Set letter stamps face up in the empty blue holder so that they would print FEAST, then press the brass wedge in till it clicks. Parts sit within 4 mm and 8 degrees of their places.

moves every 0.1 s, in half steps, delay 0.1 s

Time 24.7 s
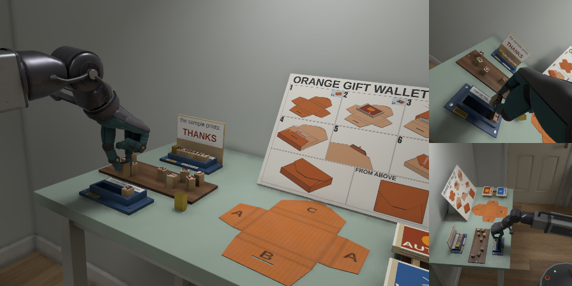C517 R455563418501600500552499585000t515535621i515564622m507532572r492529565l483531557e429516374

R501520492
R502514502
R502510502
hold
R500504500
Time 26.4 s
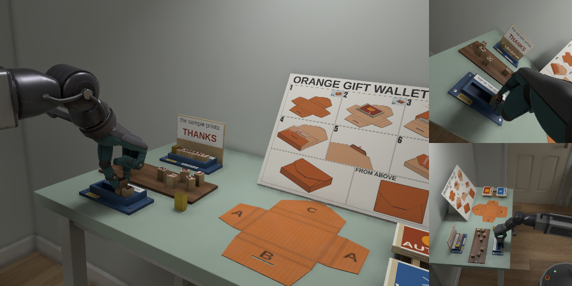C517 R455570414501600500553500585000t515535621i515564622m507533570r492529564l483531556e428522369

R502514500
R502512500
hold
R502502500
hold
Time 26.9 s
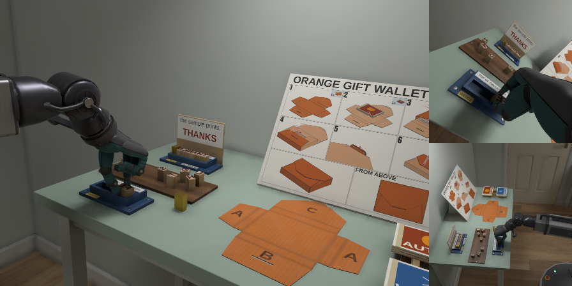C517 R455573414501600500553500585000t515535621i515564622m507533570r492529564l483531556e428524369

hold
R500502502t504529485i506466486
Rt501513495i502485496r500500499
Rt500500499i500501500r500500499
R500500500t500499500r499500500
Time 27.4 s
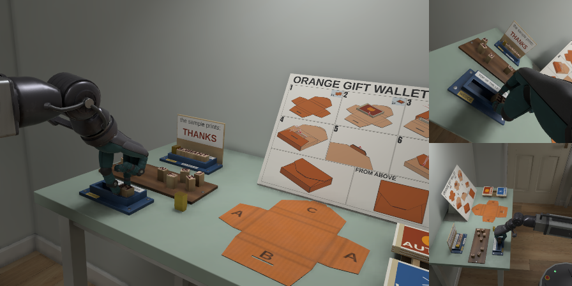C517 R456573414501600500553500585000t515534622i515565623m507533570r492529564l483531556e428524369

Ri500501500r499500500
R502498502r500500499
R502496502t500499500i500501500r500500499
R500494502t501494499i500506500m500500503r500500503l500500502
R500478502500502500500t500489499i499509500m500500506l500500507
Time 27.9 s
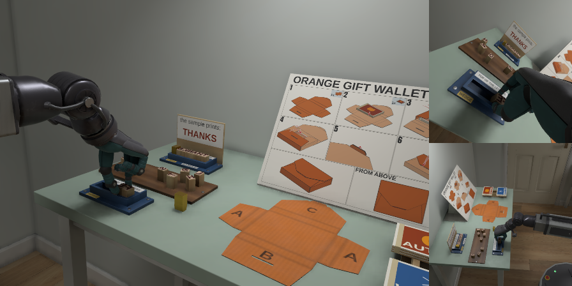C517 R456573414501600500553500585004t515532622i515568623m507533570r492528564l483531556e428523369

R501462504500510500500t500492500i500506500m499502511r499501508l500500510
R497458519503536504500i500501500m499502507l500500505
R493462540505566505500t500500501i500498500m500501503l500500505
R488478557505582505500i500497500m500501503r500501503l500500505
R486492568507588505500m500501503r500501503
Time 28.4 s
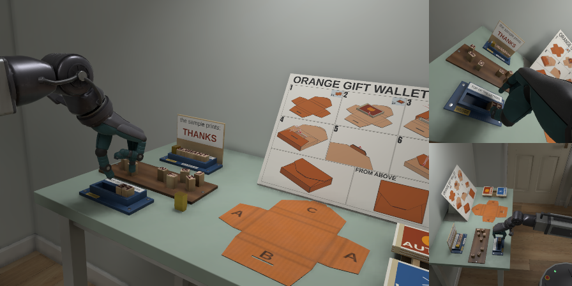C517 R455564418498600502573500569016t515523622i515574623m506534580r491529573l482531565e424517375

R485500572509590502500m500501503r500501503l500501502
R485502574510588500500m500501503r500501502l500501502
R485502574510590498500m500501503
R485502572510590498500m500501503l500501502
R483500572509590496500
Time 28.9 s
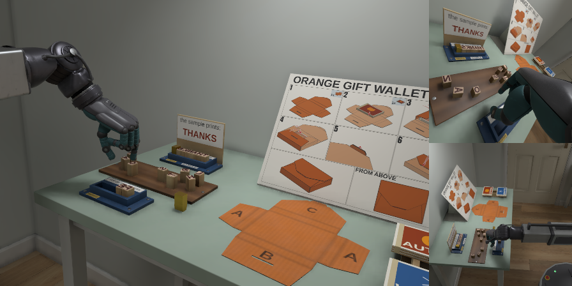C517 R450563438502599512599500486015t515524622i515572623m507536585r491531578l482532569e411516413

R483502572509588496500
R486504568507582495500m500500501
R488506557505570495500
R492512536504544497500
R499516514502520500500
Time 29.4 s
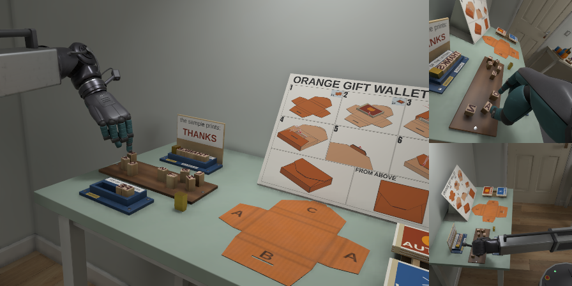C517 R446563454515598513568499427015t515524622i515572623m507536587r491531578l482532570e410517441

R501514504500508502500
R500510502
R502506500
R502504500500498500500
R502502500
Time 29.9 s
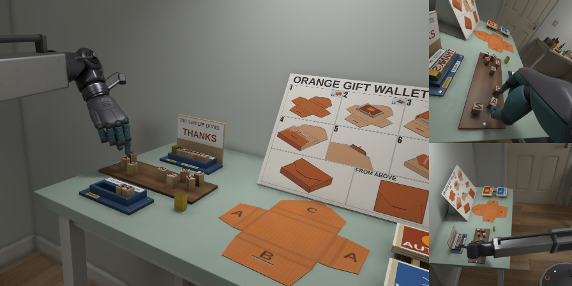C517 R446566456517598512560500420015t515524622i515572623m507536587r491531578l482532570e411520446

hold
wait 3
R502498500
hold
hold
hold
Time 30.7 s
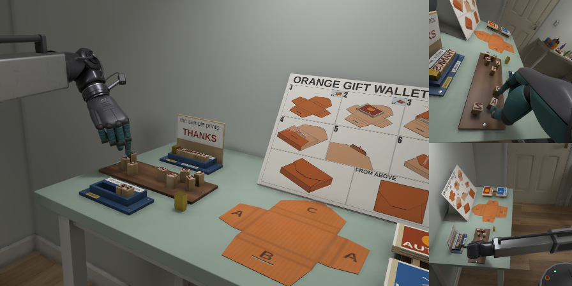C517 R446566456517598513561500421015t515524622i515572623m507536587r491531578l482532570e411520445

R502510500
R504520501
R504522501
R502520502
R502516500
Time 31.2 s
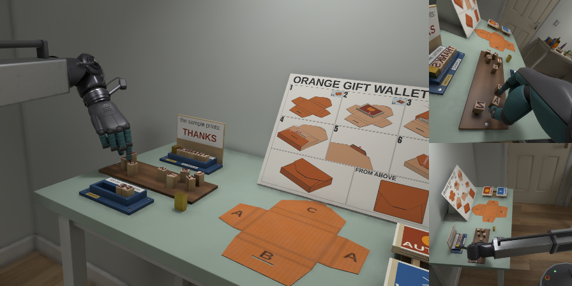C517 R446571456517598512561500421015t515524622i515572623m507536587r491531578l482532570e411524445

R502514500
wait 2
R500500500
hold
Rt500502500i500501500
Rt500505500i500498500
Rt500505500
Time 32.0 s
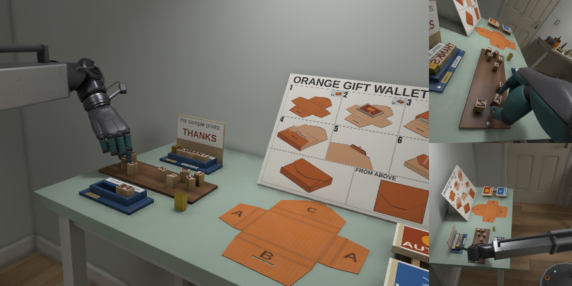C517 R446573456517598513561500421015t515525622i515572623m507536587r491531578l482532570e411525445

Rt500505500
Rt500504500i500497500
Rt500504500
Rt500504500i500497500
Rt500504500i500497500
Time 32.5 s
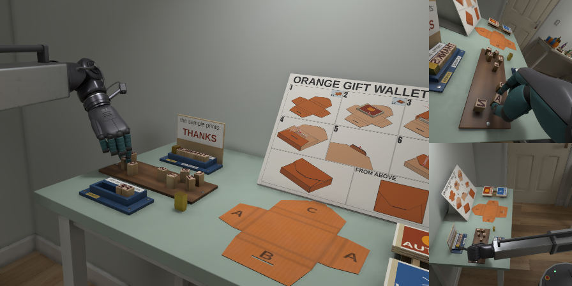C517 R446573456517598513561500421006t515531622i515568623m507536587r491531578l482532570e411525445

Rt500504500i500496500
Rt500506498i500493499
Rt502520491i503478495m500499497r500499496l501500498
Rt504533482i506466487m500498496l502499496
R502496500t505537478i507463484m500498496r500499496
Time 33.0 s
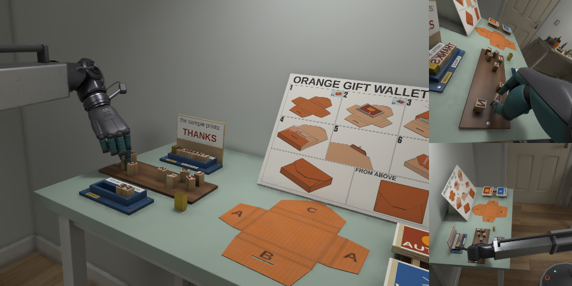C517 R446573456517598513561500421001t515534622i515564622m507535585r492531576l482532569e411525445

R502478500t506539477i508461482m500498496r500499496l502500496
R502456498500494500500t506538478m500498496r500499496l502500496
R503448483500466500500m500499496r500499496l501499496
R505454462500436500500m500499496r500499496l501499496
R508472444500418500500m500499496r500499496l500499496
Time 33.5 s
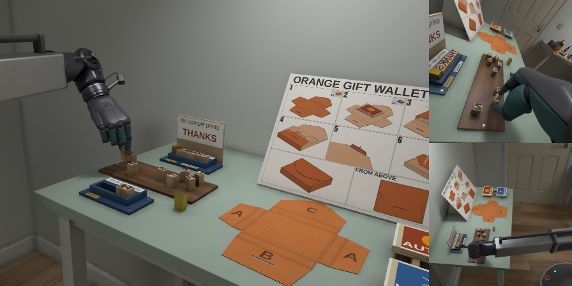C517 R446564454514598515573500432000t515535622i515564622m507533579r492529571l483531562e409517435

R510488433500410500500m500499496r500499496
R512498431500406500500m500499496r500499496l500500498
R512500431502406500500
R511500429502406500500m500500497r500500497l500501499
R510500431500406502500
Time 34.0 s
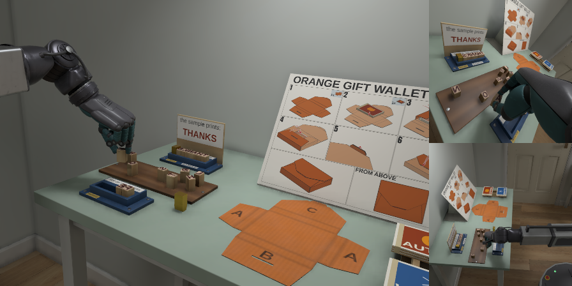C517 R449562438500598520600500499000t515535622i515564622m507532574r492528567l483530558e411516402

R510500433500406502500
R512502435502408502500m500501498r500501498
R512508441502416502500
R508516454502430502500
R505522473502458502500
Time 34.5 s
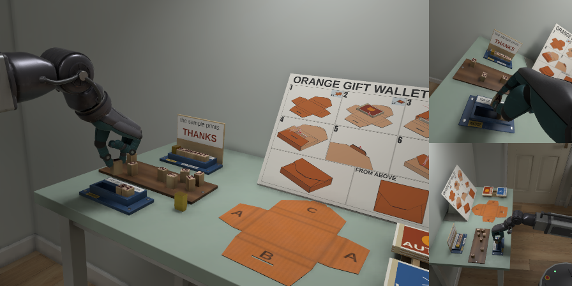C517 R451563419484598513563500578000t515535622i515564622m507533571r492529564l483531557e430518368

R502524489500484500500
R500520500
R500512502
R500506502500500502500
hold
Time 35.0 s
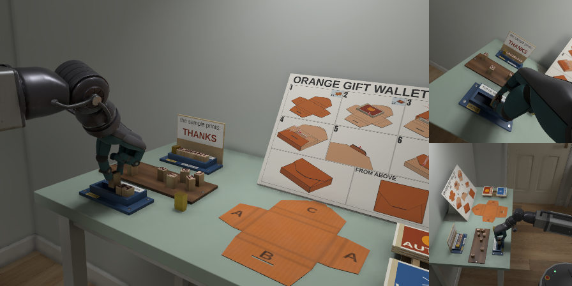C517 R451567417483598511552500585000t515535622i515564622m507533570r492529564l483531557e432521367

hold
hold
R504502499
R508504497500502500500
R508506497
R506510499
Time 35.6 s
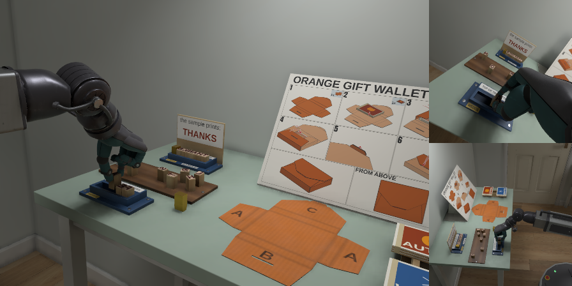C517 R452568416482598511553500585000t515535622i515564622m507533570r492529564l483531557e433522366

R502512502
R502512502
R502512500
R502516500
R502512502
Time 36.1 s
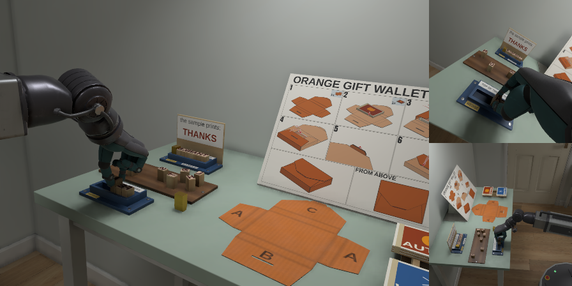C517 R452571416482598511553500585000t515535622i515564622m507533570r492529564l483531557e433524366

R502510502
R502510500
R502510500
hold
hold
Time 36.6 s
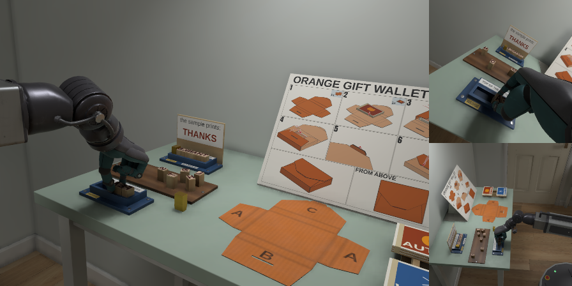C517 R453573416482598512553500585000t515535622i515564622m507533570r492529564l483531557e433526366

Rt504525489i504476492
R502506502t501504498i501496499r500500499
Rt500499500i500501500r500500501
R500504502r499500500
R500502502t499500500r500500499
R500500502t500499500i500501500r500500499
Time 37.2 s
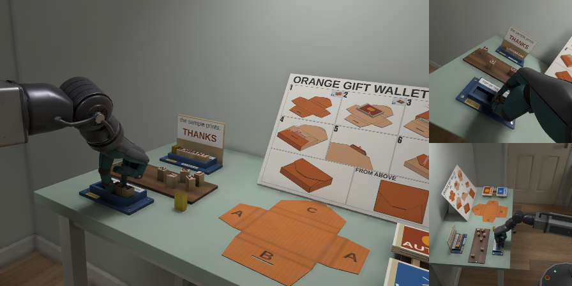C517 R453573416482598511553500585003t515532622i515566623m507533570r492529565l483531557e434526366

Rt500496500i500504501
R502496502t500490499i500508500m500501504r500500503l500501504
R502478502500498500500t500491500m500501510l500500508
R503460504500490498500t500495500i500503500m500501506r499502509l500501510
R511454516496462491500i500499499m500502509l500500505
R522460533493432483500i500498500m499502507r499500505
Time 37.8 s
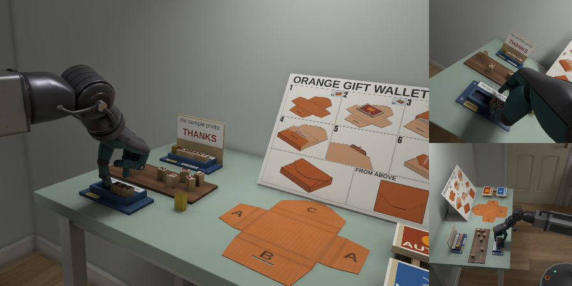C517 R454566417484598508542499591016t515523622i516573623m507534579r492530574l482531566e437520368

R533476547494414479500m499502507r500501503l500501502
R538492554496410478500m500501503r500501503
R541500556500410480500m500501502l500501505
R543502555506408479500
R542502551511408480500l500500502
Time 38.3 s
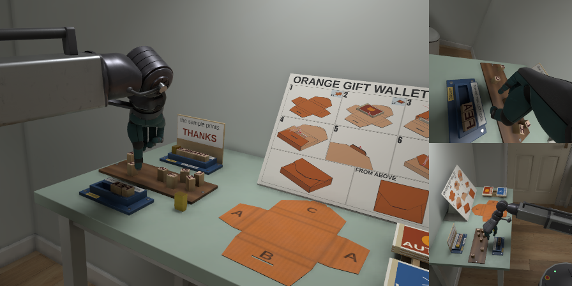C517 R464563430503600501462500593016t515523622i516572623m506536586r491531578l482532570e459515387

R542502549513410481500l500500501
R541502545514418485500
R536506540514428489500
R523512526511454492500
R510516512506478497500
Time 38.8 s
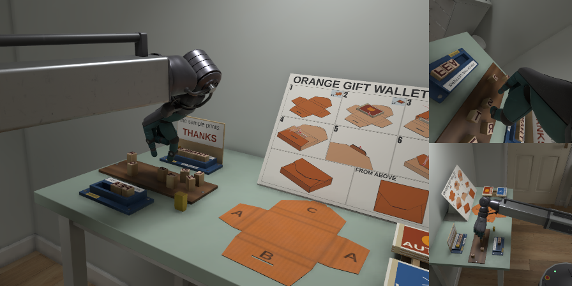C517 R473564441509598517414500550016t515523622i515572623m506536586r491531578l482532570e476516403

R502514502
R500508500
R500504500
R500504502
hold
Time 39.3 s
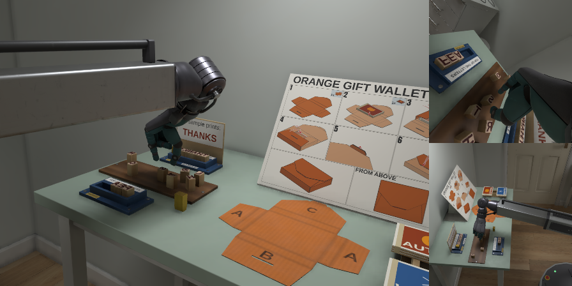C517 R473566442509598519411500546016t515523622i515572623m506536586r491531578l482532570e478519405

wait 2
R500500498
R498502498
R498504498
R500508500
R500512500
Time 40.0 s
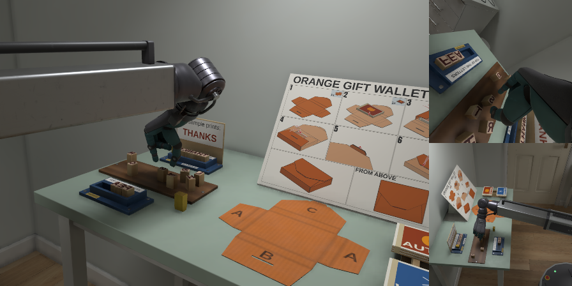C517 R473567442509598519411500546016t515523622i515572623m506536586r491531578l482532570e478519405

R500512500
R500512500
R500512500
R500512500
R500510502
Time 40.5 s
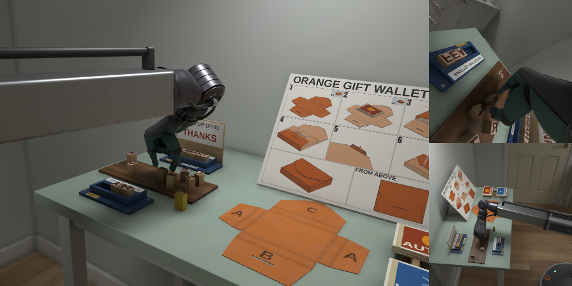C517 R473570442509598519411500546016t515523622i515572623m506536586r491531578l482532570e478522405

R500510502
R500510500
R500506500
hold
hold
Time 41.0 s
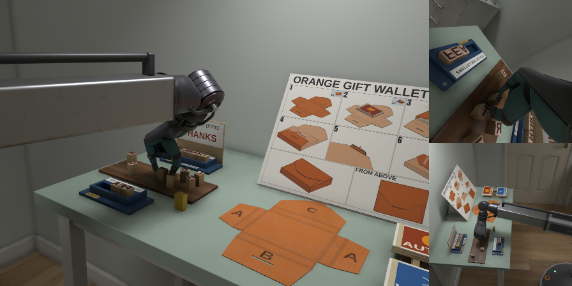C517 R473573442509598519411500546016t515523622i515572623m506536586r491531578l482532570e478524405

Rt500503500i500492499
Rt500505500i500491499
hold
Rt500504500i500498500
Rt500504500i500499500
Rt500504500i501498500
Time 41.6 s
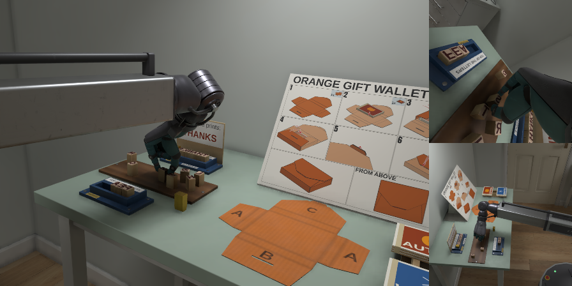C517 R473573442509598519411500546007t515528622i516564622m506536586r491531578l482532570e478524405

Rt500502500i501496499
Rt501513496i502486497m500499499r500500498l501500499
Rt503527488i504472490m500498496r500499496l501499497
Rt505538479i507463482l501499496
R500488500m500498496r500499496l502499496
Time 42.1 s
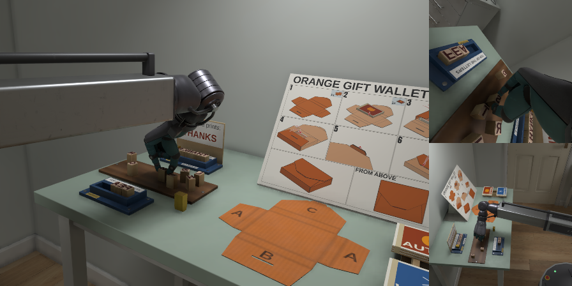C517 R473573442509598519411500546003t515531622i517561622m506535585r491531577l482532569e478524405

R500466500500502498500t507538480i506461480m501498496r500499496l502500496
R493452495500520500500m501499496r500499496l501500496
R479450484500548500500t509537479m500499496r500499496l501499496
R462462470500572500500i507462481m500499496r500499496l500499496
R448482461500586500500t510538479m500499496r500499496
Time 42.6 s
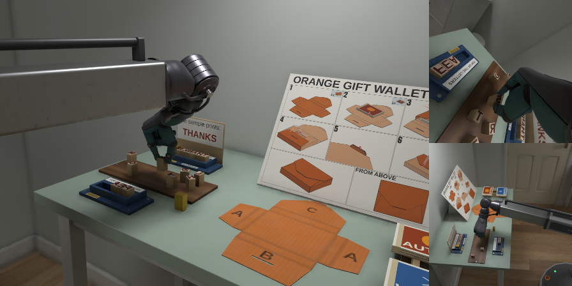C517 R471563439514598516424500565000t513532621i517561622m507533578r492529571l484530561e467515395

R443496456502590500500m500499496r500499496l500500498
R443500456502592500500m500499496r500500496l500501498
R443500456502592500500
R443500456502590500500m500500497r500500497
R448504459502586498500
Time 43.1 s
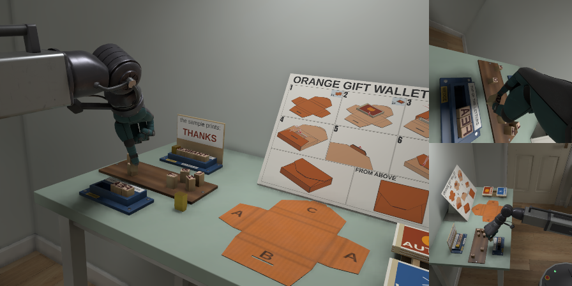C517 R456562426520598502498499600000t514532622i516561622m507531572r492529566l483531557e432515377

R455510466500578498500m500501498r500500497
R469516477500558498500
R486524488498528498500
R495522497498508500500
R500516502
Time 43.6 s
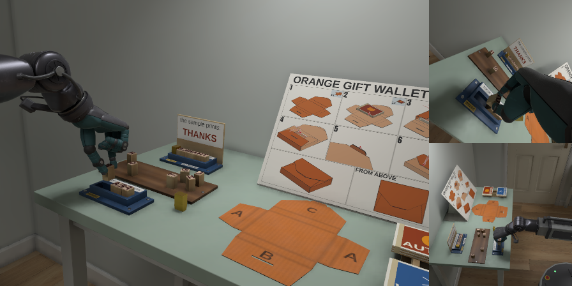C517 R448565419519598493546497589000t514532622i516561622m507532570r492529564l483531557e416518375

hold
R502506502
hold
hold
hold
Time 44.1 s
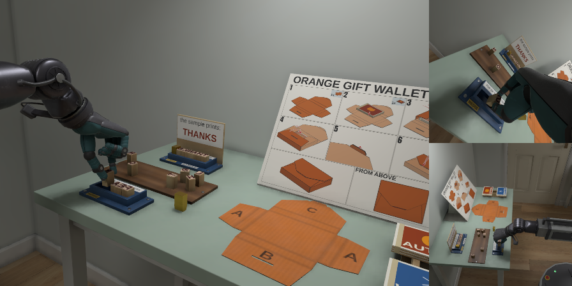C517 R448567419519598492547498588000t514532622i516561622m507532570r492529564l483531557e416520375

R502502500500502500500
R506504499500504500500
R510504498500506500500t509538479
R510506500
R506510501500502500500
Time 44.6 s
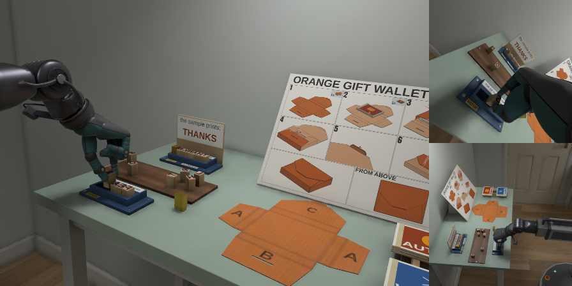C517 R449568419519598492549498587000t517532622i516561622m507532570r492529564l483531557e416521375

R502512500
R500512500
R500514500
R502518502
R503500504
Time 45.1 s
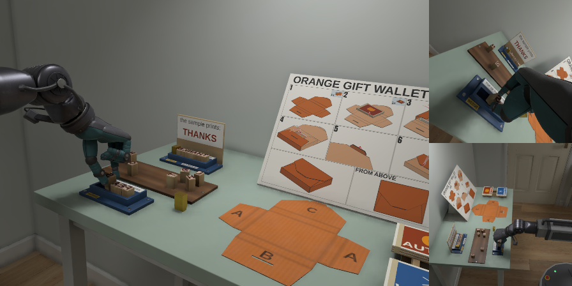C517 R449570418519598492550497587000t519531622i516560622m507532570r492529564l483531557e416522375

R501500504t502538479
R500502502500500500500
R500502500
hold
hold
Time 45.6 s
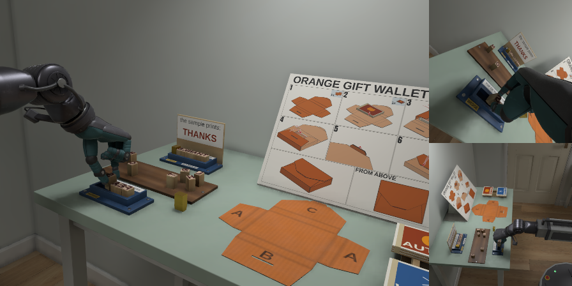C517 R449569419519598492550497587000t518531622i516561622m507532570r492529564l483531557e416522375

R500498502
R500494502
R500494502
R500494502
R500494502
